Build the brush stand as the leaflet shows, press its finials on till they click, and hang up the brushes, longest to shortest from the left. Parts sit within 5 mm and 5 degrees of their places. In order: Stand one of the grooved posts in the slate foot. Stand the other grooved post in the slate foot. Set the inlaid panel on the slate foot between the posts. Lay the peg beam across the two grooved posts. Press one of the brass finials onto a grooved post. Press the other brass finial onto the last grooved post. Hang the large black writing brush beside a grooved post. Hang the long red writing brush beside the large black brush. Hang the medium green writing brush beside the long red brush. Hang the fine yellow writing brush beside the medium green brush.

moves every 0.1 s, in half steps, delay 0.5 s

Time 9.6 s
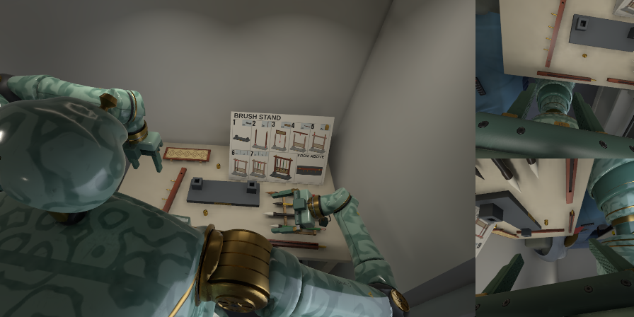C547 R533684353420558515489510401110e568635277 L434638372500600500598500481061e363583384

R500520500500498500460
R500542500500498500460
R502556499499500498460
R501560497499500498475
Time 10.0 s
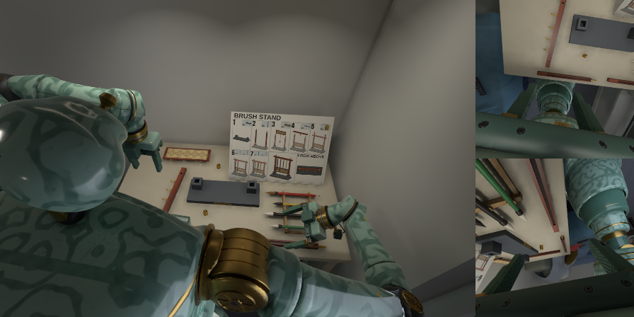C547 R540691346427568508489500401110e570628274 L434638372500600500598500481061e363583384

R501562497
R501560497499500498500
R499556498
R500548500
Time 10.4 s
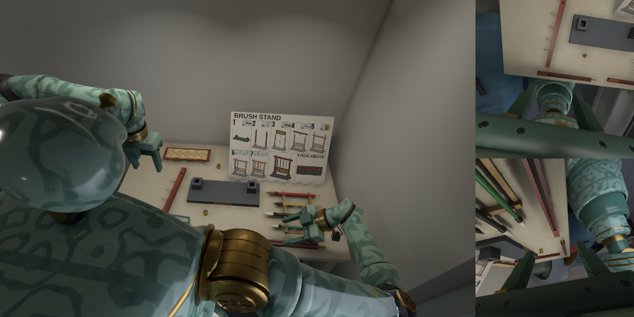C547 R540697346427568507490500401059e569631275 L434638372500600500598500481061e363583384

R500538500
R500524500
R499512498
hold
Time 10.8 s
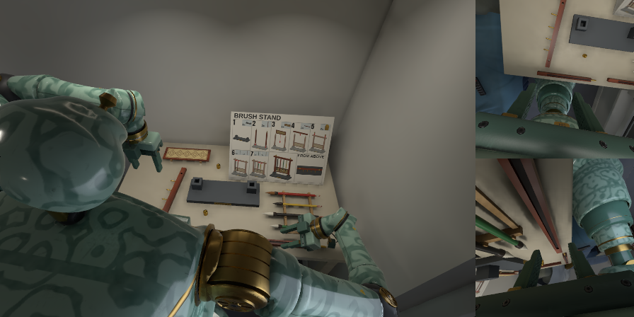C547 R540710345428569506490499401046e565639278 L434638372500600500598500481061e363583384

hold
hold
R500498500500500500460
R500498500500500500460
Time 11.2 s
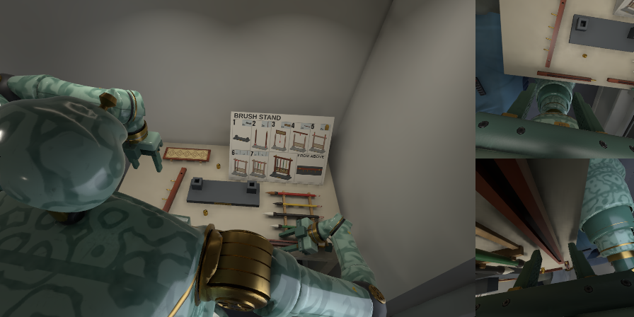C547 R540717345428569506490499401046e563644280 L434638372500600500598500481061e363583384

R500498500500500500460
hold
hold
R500500500
R500500500500500500460
R499500498500500500483
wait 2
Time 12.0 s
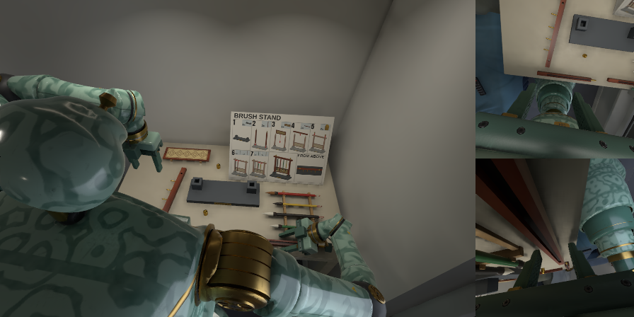C547 R540717345428569507490499401046e563644281 L434638372500600500598500481061e363583384

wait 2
R500480500
R500458500499498498500
R503428505499500489500e524456478
R501406511499500480500e532440478
R501400522496500472500
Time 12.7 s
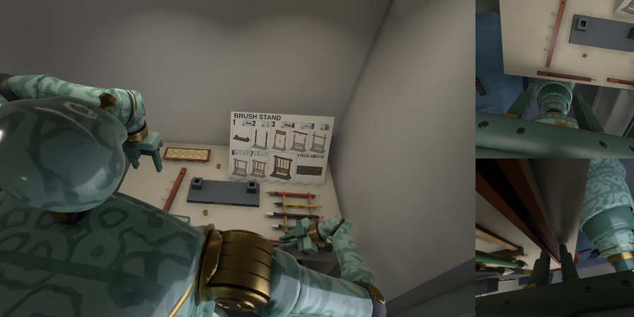C547 R540717345428569507490499401017e563644281 L434638372500600500598500481061e363583384

R501408536496500468500
R501414547494500464500
R496422552494500464500
R494428556496500463500
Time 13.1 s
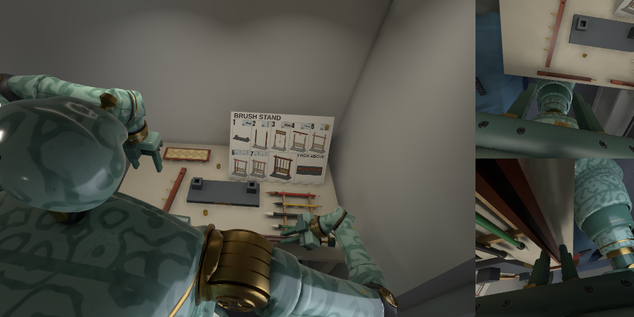C547 R541706346432573506489499401017e566639278 L434638372500600500598500481061e363583384

R490434558496500463500
R488440559495500462500
R485444560495500462500
R481448562496498463500
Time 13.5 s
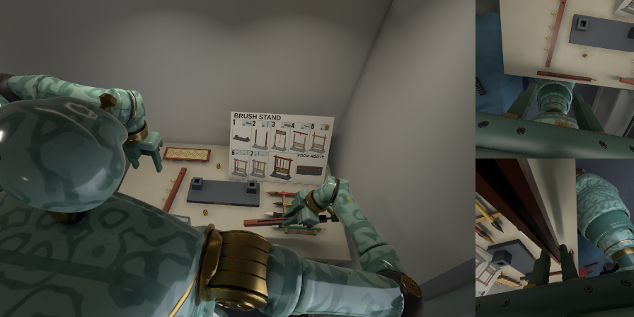C547 R541687354453588503489498401017e572627280 L434638372500600500598500481061e363583384

R480454563496498463500
R477458562498500462500e474460603
R474462562498500462500e470444600
R470468559497498461500e462438598
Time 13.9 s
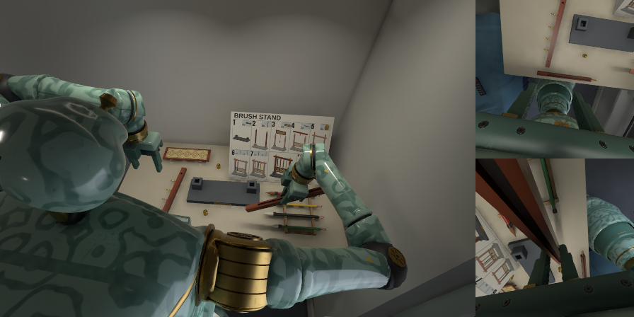C547 R539674367480598500488498401017e571627295 L434638372500600500598500481061e363583384

R469476557497498461500e451438595
R468484554498498462500e443440588
R467490552498498462500e432442584
R465496548498498462500e422448578
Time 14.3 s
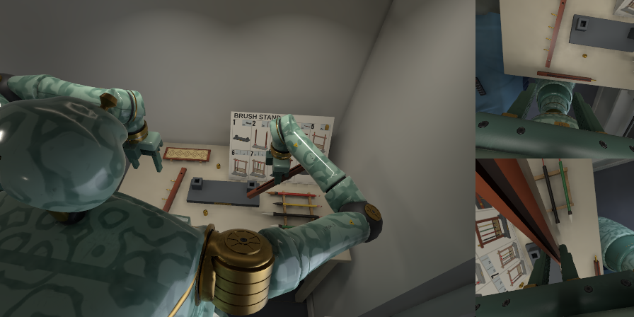C547 R534664380508600497488498401017e567622317 L434638372500600500598500481061e363583384

R462504543498498462500e412458572
R462516534497498465500e411474562
R466522525497498470500e416488550
R473522517499498478500e434494533
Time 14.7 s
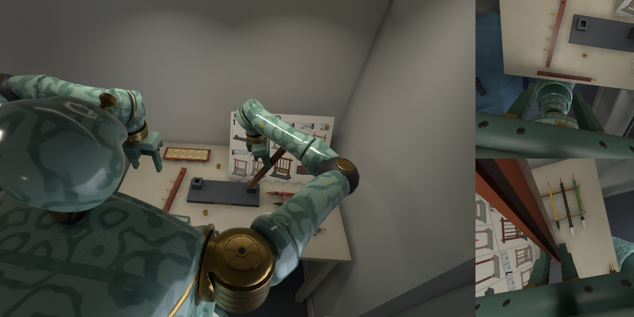C547 R528660393536593494489499401017e556609338 L434638372500600500598500481061e363583384

R479520507500498484500e449498523
R489512501500500491500
hold
R499500498
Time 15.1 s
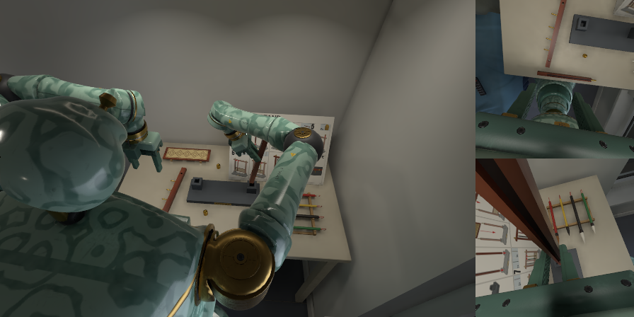C547 R520662402560580493489499401017e538600354 L434638372500600500598500481061e363583384

R499498498
R499500498
R502510499
R505520502502500499500
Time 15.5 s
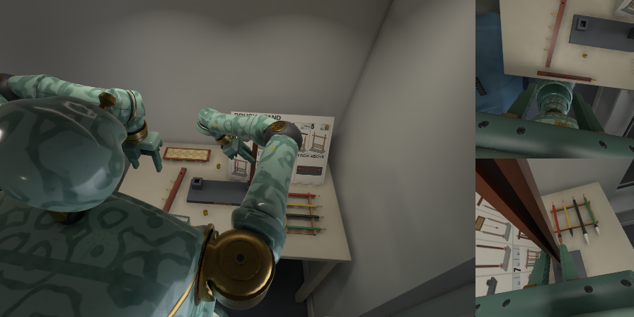C547 R517665404568573493489500401017e527599359 L434638372500600500598500481061e363583384

R505518502e495504503
R500510500e493496504
R499508498e495496503
R499510498e495500503
R500512500e493504504
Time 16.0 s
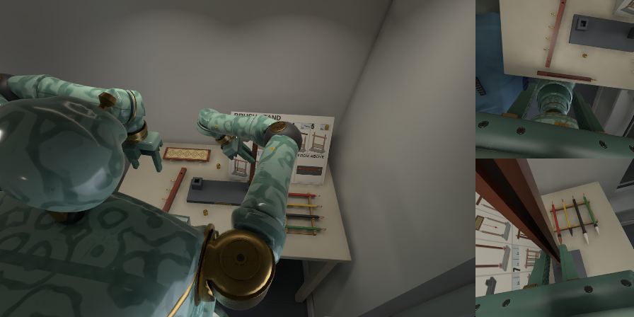C547 R517666404568573493489500401017e526600359 L434638372500600500598500481061e363583384

R499516498e491506505
R499520498e493510504
R499522498e494508501
R500522500
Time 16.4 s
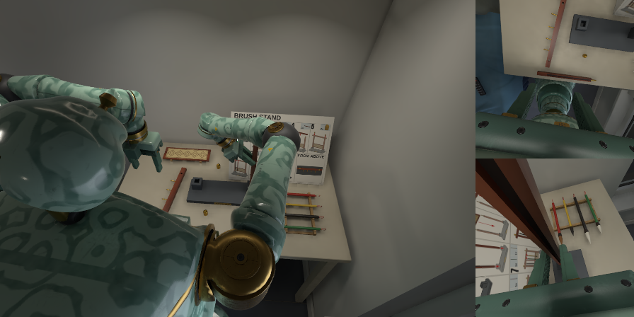C547 R518670404568573493489500401017e526601360 L434638372500600500598500481061e363583384

R498520501
R499518498
R499512498
R499506498
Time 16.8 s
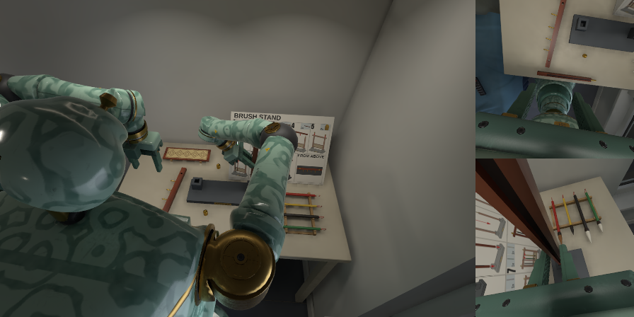C547 R518673404569572493489500401017e524602360 L434638372500600500598500481061e363583384

R499504498
hold
hold
hold
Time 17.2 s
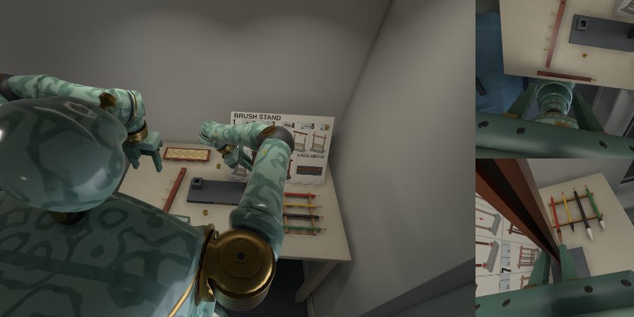C547 R518678404569572493490500401017e523605361 L434638372500600500598500481061e363583384

R500502500500500500519
hold
hold
hold
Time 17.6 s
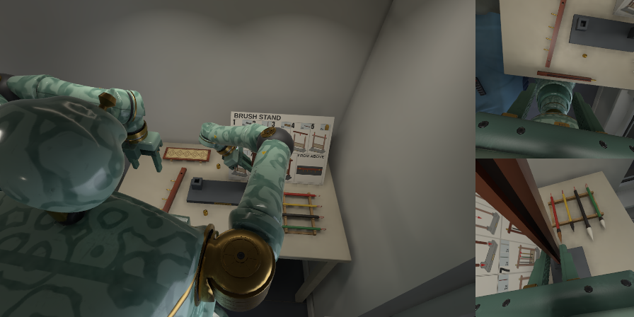C547 R518679404569572493490501401017e523605361 L434638372500600500598500481061e363583384

R490488499
R475472500
R459464495501500506500
R447464485502500517500
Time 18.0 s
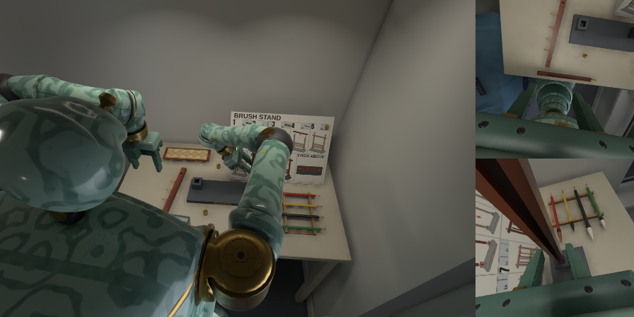C547 R518680404569572493490501401036e522606361 L434638372500600500598500481061e363583384

R442478468503500526509
R444498451502500533500
R446516438502500538500
R449526430504500537500
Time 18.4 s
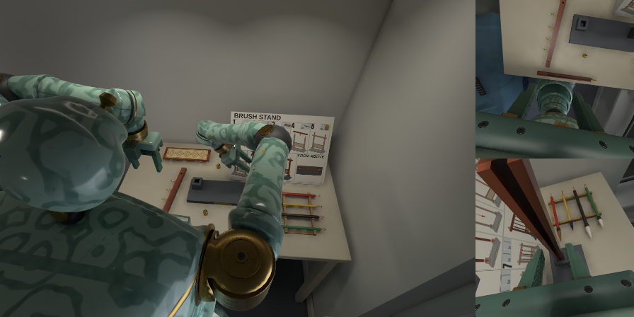C547 R514676404568573493490501401036e521604361 L434638372500600500598500481061e363583384

R452532424504500537500
R453538421502500538500
R454542418502500538500
R454544418502500538500
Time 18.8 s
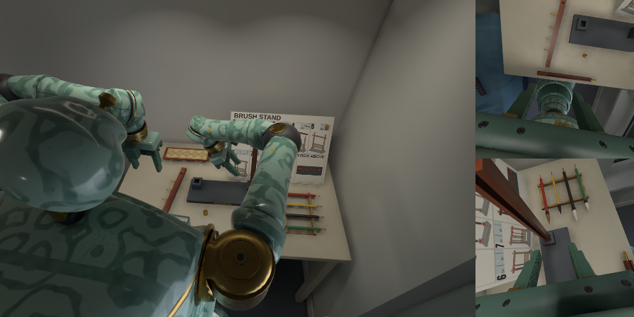C547 R502673396552585495490501401045e526601359 L434638372500600500598500481061e363583384

R457546421503500539500
R458550423503502539500
R461554423502500538500e540564435
R463556427502500538500e537560430
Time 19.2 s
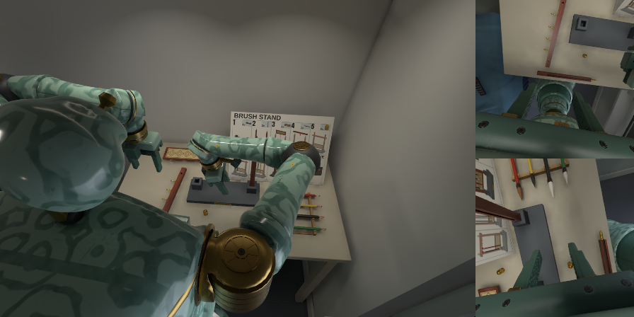C547 R491681380527596498490501400045e539610353 L434638372500600500598500481061e363583384

R466554437502500538500
R473552449503500535500
R481546465504500528500
R489536479502500521500
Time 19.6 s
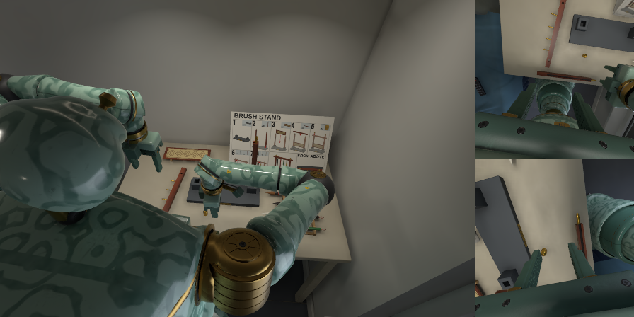C547 R481691363500600501490501401045e548625341 L434638372500600500598500481061e363583384

R493524490500500513500
hold
hold
R501500497
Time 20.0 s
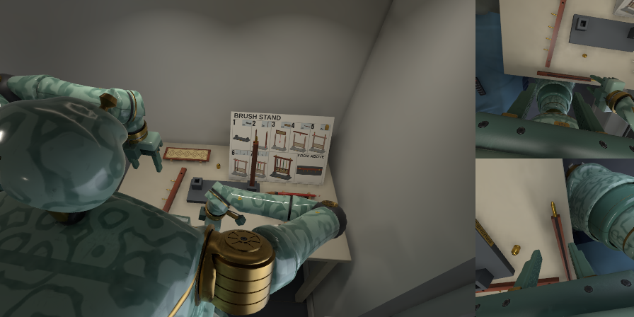C547 R475702351475597503490500400045e555637326 L434638372500600500598500481061e363583384

hold
R501510497
R499526498
R499540498
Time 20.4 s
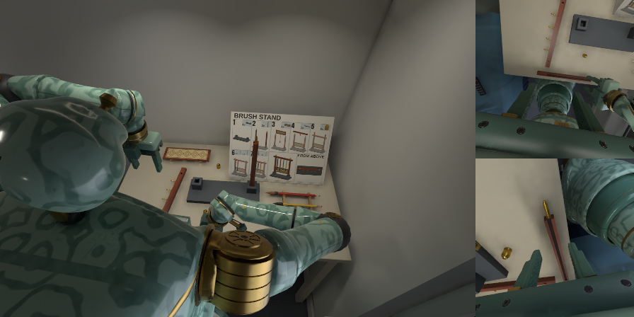C547 R473706350467594503490500400045e557641320 L434638372500600500598500481061e363583384

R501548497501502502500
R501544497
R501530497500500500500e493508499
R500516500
